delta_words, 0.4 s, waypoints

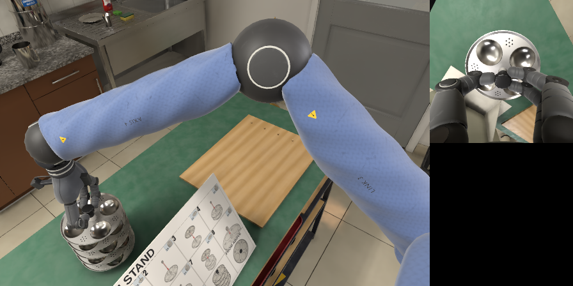R -378 684 475, 1 100 0, -7 0 100, 21, tips 0 -22 160, 15 20 162, -15 23 162. Base. Camera 894, -3 68 74, 100 4 0

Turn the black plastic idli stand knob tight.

R down 1 near 1 close 16t500510491i500490493m500486492 B500500500
